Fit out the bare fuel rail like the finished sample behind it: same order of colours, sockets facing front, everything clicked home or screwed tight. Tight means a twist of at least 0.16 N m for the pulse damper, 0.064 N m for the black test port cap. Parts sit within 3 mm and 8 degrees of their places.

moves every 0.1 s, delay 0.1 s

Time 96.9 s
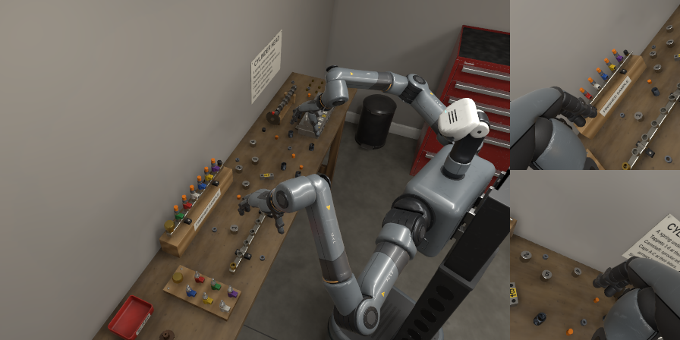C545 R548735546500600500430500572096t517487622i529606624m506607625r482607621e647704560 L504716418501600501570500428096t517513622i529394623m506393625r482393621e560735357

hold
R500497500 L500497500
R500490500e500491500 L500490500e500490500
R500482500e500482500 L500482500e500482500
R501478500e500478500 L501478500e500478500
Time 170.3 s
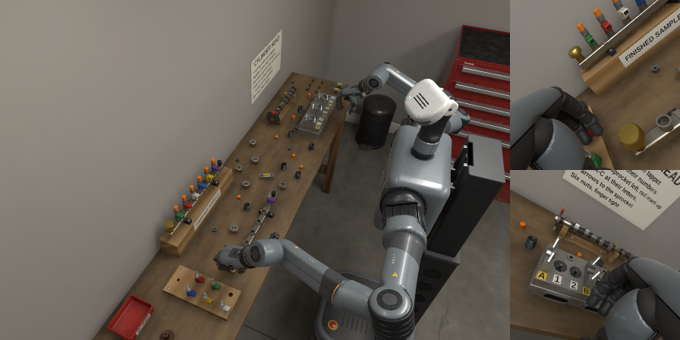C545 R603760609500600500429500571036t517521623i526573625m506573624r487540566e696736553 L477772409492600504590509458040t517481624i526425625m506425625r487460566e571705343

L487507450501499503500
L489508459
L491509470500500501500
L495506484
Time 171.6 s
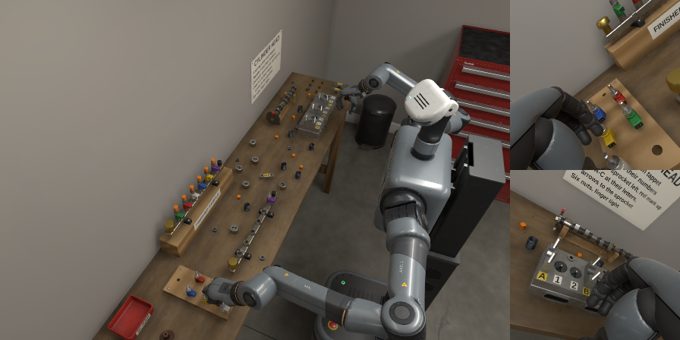C545 R603760609500600500429500571036t517521623i526573625m506573624r487540566e696735553 L471776388489599506590513458040t517481624i526425625m506425625r487460566e578711340

hold
L504501500500499500500
L506504500499498500500
L504509500499498500500
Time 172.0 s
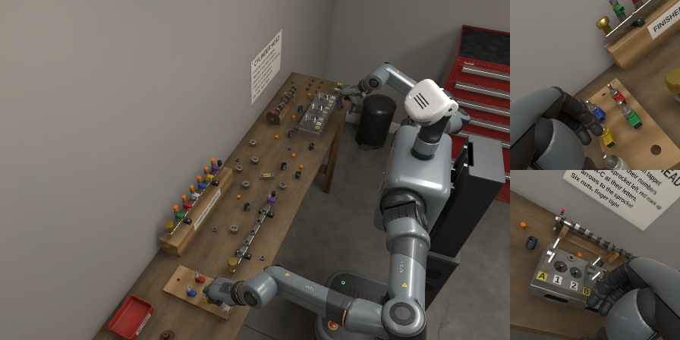C545 R603760609500600500429500571036t517521623i526573625m506573624r487540566e696735553 L472777388489599505591512460040t517481624i526425625m506425625r487460566e579712339

L502515500
L500522500
L500524500e496507502
Re499501500 L500520500e496507501
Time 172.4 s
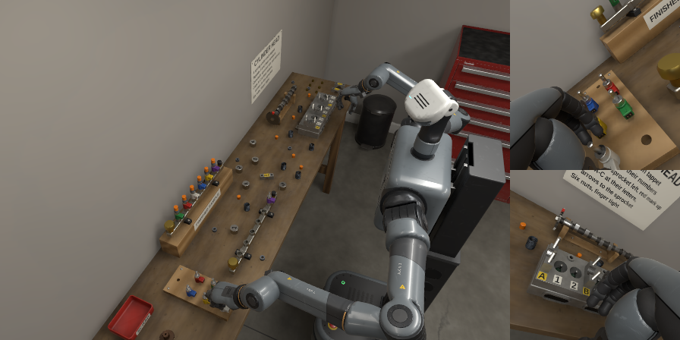C545 R603760609500600500429500571036t517521623i526573625m506573624r487540566e696736553 L472786388489599504591512460040t517481624i526425625m506425625r487460566e578715340

L500514500e497507501
L500507500
hold
hold
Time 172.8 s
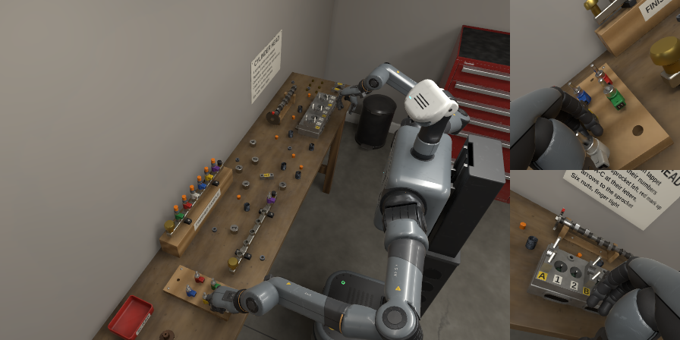C545 R603760609500600500429500571036t517521623i526573625m506573624r487540566e696736553 L472789388489599504591512460040t517481624i526425625m506425625r487460566e577717340

hold
Lt500494500i499506500m500505500
hold
Lt500495500i499506500m500505500
Lt500495500i499506500m500505500
Lt500501500i499506500m500505500
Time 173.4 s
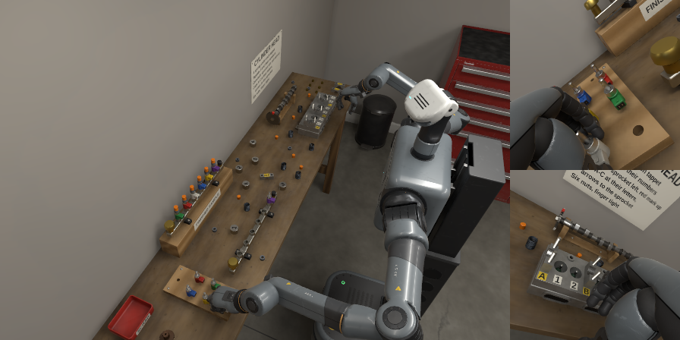C545 R603760609500600500429500571036t517521623i526573625m506573624r487540566e696736553 L472789388489599504591512460029t517476624i525431625m506430625r487460566e577717340

Lt500496499i500503499m500502499
Lt501487497i500505498m500504498r500500498
Lt502478494i499508497m500506497r500500497
Lt502477494i499510497m500508497r500500497
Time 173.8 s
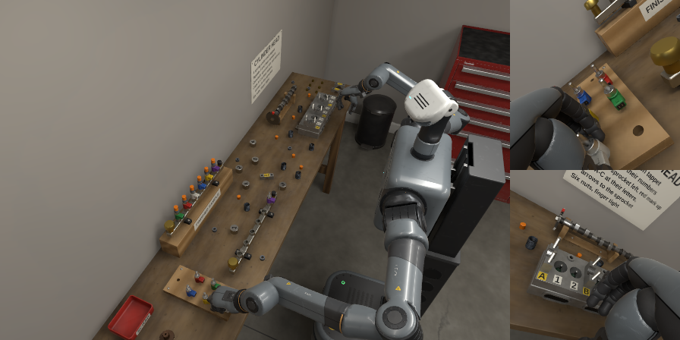C545 R603760609500600500429500571036t517521623i526573625m506573624r487540566e696736553 L472789388489599504591512460026t517475624i525433625m506432624r487460565e577717340

Li499511497m500510497r500500497
L500500500t502479494r500500497
Lr500500497
Lr500500497
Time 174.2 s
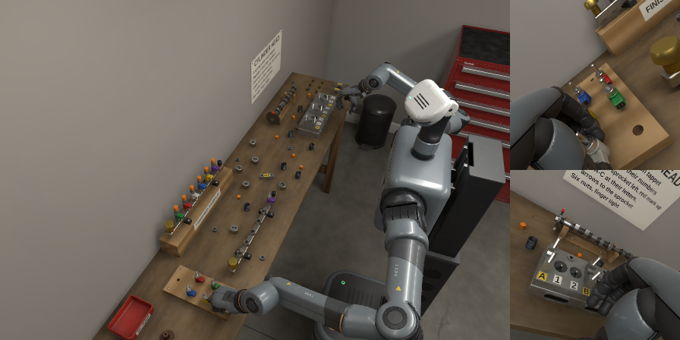C545 R603760609500600500429500571036t517521623i526573625m506573624r487540566e696736553 L472789388489599504591512460025t517474624i525433625m506432624r487460562e577717340

L500491501
L501474504r500499498
L504465515
L509467531
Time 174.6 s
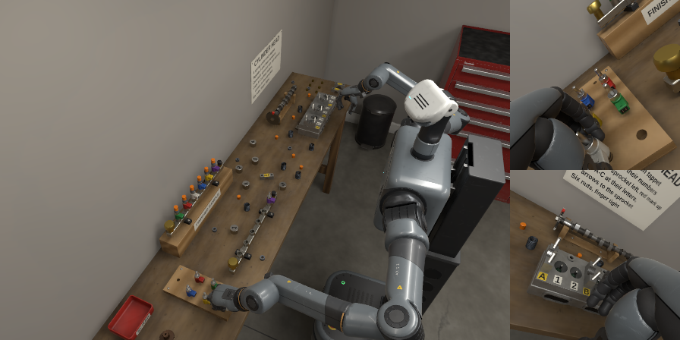C545 R603760609500600500429500571036t517521623i526573625m506573624r487540566e696736553 L472784388489599505591512461025t517474624i525433625m506432625r487459559e578714340

L512472542r500499499
L513476547e492495502
L513481548e487490503
L514485549e482486506
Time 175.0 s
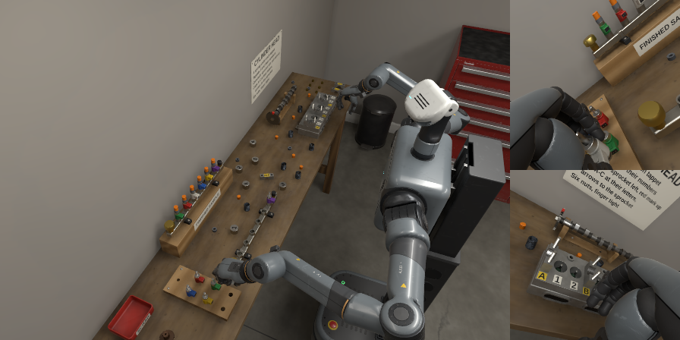C545 R603760609500600500429500571036t517521623i526573625m506573624r487540566e696735553 L478771407488599504591512461025t517474624i525433625m506432625r487458557e576711341

L514491547r500499499e479483508
L512498541e477485511
L510501536501500500500e480505508
L511505539e479536506
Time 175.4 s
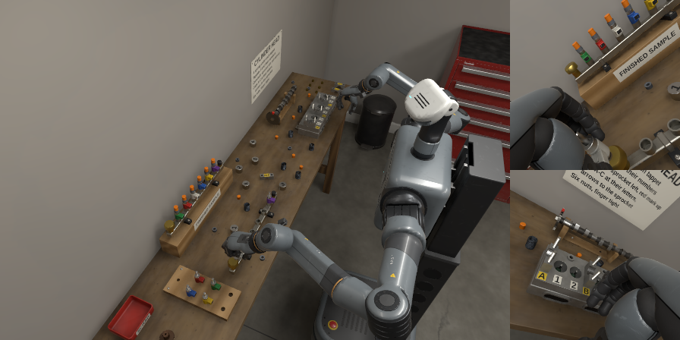C545 R603760609500600500429500571036t517521623i526573625m506573624r487540566e696736553 L484768426488599504591512461025t517474624i525433625m506432625r486457556e567707344

L514509546
L517511550
L518511550
L518511544
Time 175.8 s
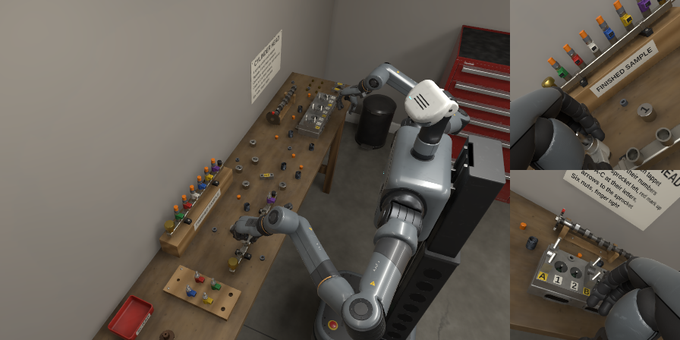C545 R603760609500600500429500571036t517521623i526573625m506573624r487540566e696736553 L489771443488599504591512461025t517474624i525433625m506432625r486457556e559724349

L515512533501500500500
L510509519
L504505507
hold
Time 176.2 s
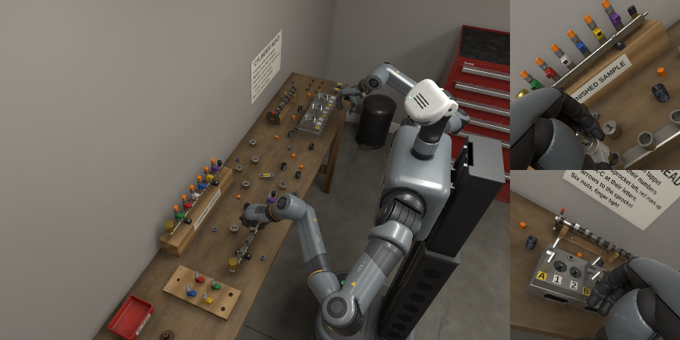C545 R603760609500600500429500571036t517521623i526573625m506573624r487540566e696736553 L496776458489599505591512461025t517474624i525433625m506432625r486457556e552739358

hold
hold
hold
hold
L500499498
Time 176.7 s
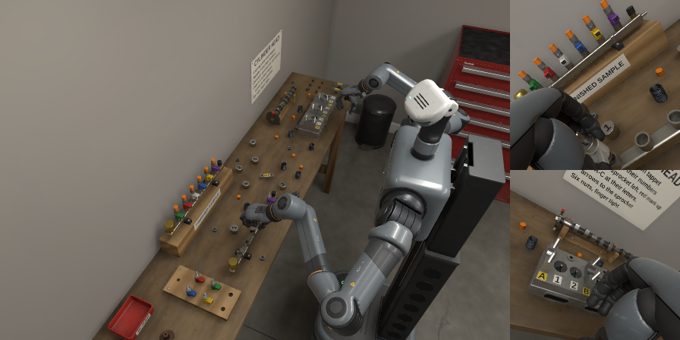C545 R603760609500600500429500571036t517521623i526573625m506573624r487540566e696736553 L496777458489599505591512461025t517474624i525433625m506432625r486457556e552739358

hold
hold
hold
L498503501499500499500
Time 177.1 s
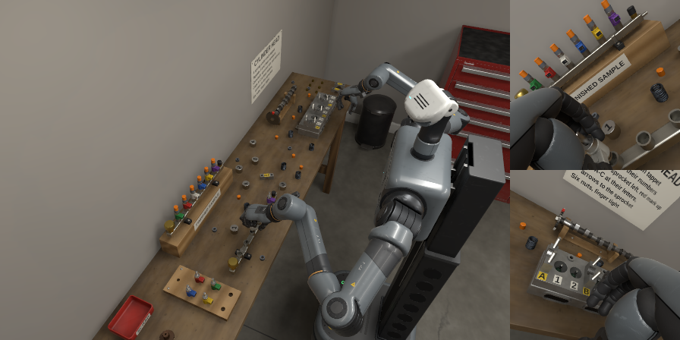C545 R603760609500600500429500571036t517521623i526573625m506573624r487540566e696736553 L496776457489599505591512461025t517474624i525433625m506432625r486457556e552739358

L497507501498500498500
L498510501
L500510501
L501509500
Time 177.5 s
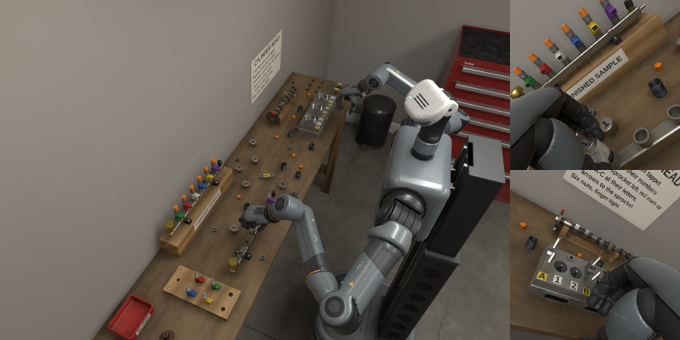C545 R603760609500600500429500571036t517521623i526573625m506573624r487540566e696736553 L496779458490599503591510460025t517475624i525434625m506433624r486457556e551740359

L499509499
L499505500
hold
hold
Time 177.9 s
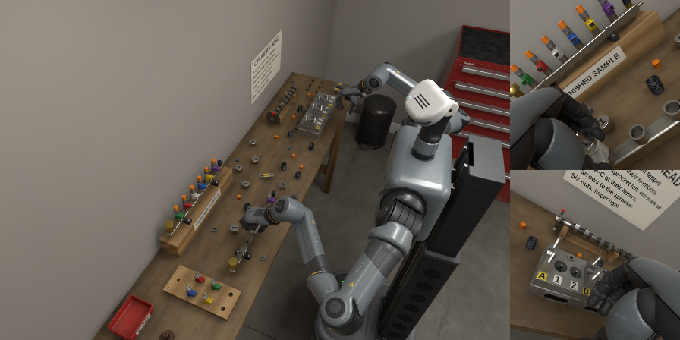C545 R603760609500600500429500571036t517521623i526573625m506573624r487540566e696736553 L496782458490599503591510461025t517475624i525434625m506433624r486457556e552741360

hold
L499502499t501489498i500505499m500505499
L499501499t500499500i500500501m500501500
Lt500501500i500499500m500499500
L500501500t500501500i500499500m500498500
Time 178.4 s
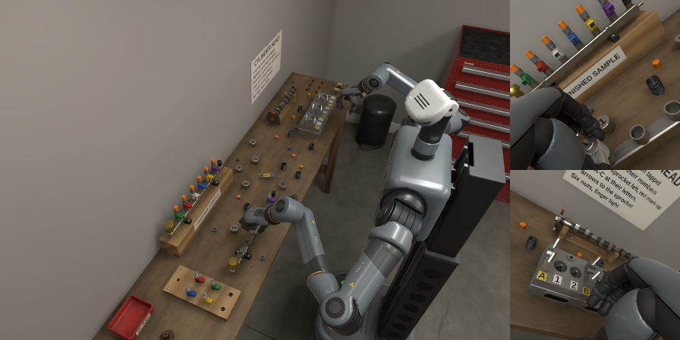C545 R603760609500600500429500571036t517521623i526573625m506573624r487540566e696736553 L496781458490599503591510461027t517476624i525433625m506432625r486457556e552741359

L500500500t500501500i500498500m500498500
L500496500t500502500i500497500m500497500
L500487500t500505500i501494500m500495500r500501504e497491498
L498477500500500499500r500501505
L491472503498500495500t500502500r500501505
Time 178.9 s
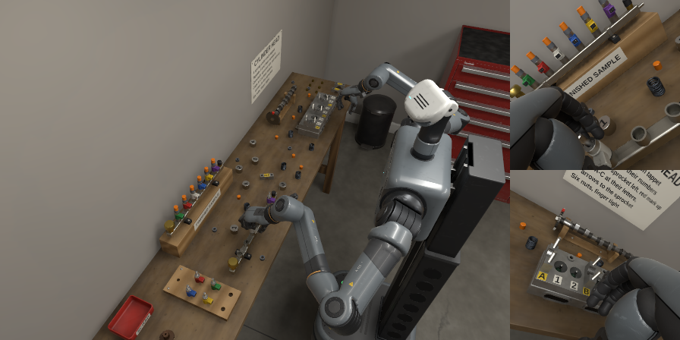C545 R603760609500600500429500571036t517521623i526573625m506573624r487540566e696736553 L495778458490599503591510461037t517480624i526427625m506427625r487458559e551738359

L484474506496501490500r500501505
L477485508494502487500r500501505
L476495509495502488500r500501504
L485500506497501493500
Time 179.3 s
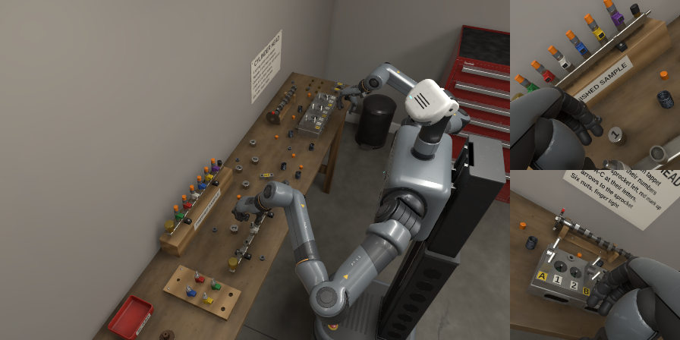C545 R603760609500600500429500571036t517521623i526573625m506573624r487540566e696736553 L490769460503600498591496459039t517481624i526426625m506426625r487459565e543735366

L495500502
L500500499500500500500
L501500499
L500501500
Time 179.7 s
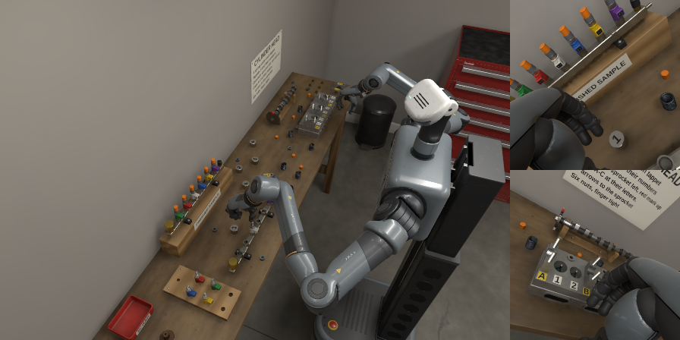C545 R603760609500600500429500571036t517521623i526573625m506573624r487540566e696736553 L487769462510599495590489458039t517481624i526426625m506426625r487460567e539735370

L500505500
L501510499
L502514499
L501520499
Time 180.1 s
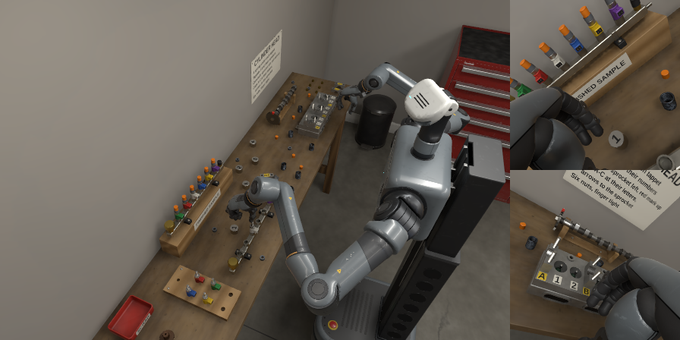C545 R603760609500600500429500571036t517521623i526573625m506573624r487540566e696736553 L487770462509599495590490458040t516482624i526426625m506426625r487460567e539736370

L500523498t501498500
L500526498
L501527498
Lt502498501
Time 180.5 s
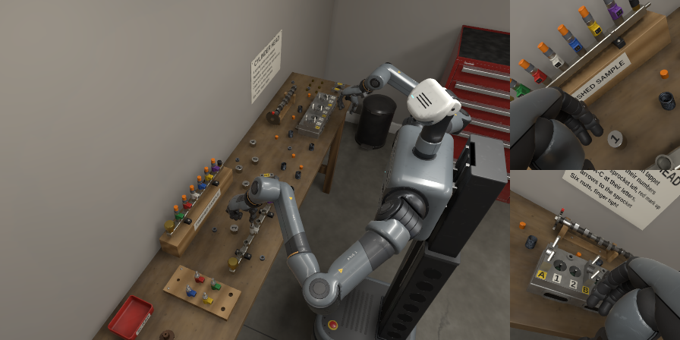C545 R604760609500600500429500571036t517521623i526573625m506573624r487540566e696736553 L487770462510599495590489458040t515482623i526426625m506426625r487460567e539736370

L501526497t503497501
hold
L501523497t504497502
L501508497
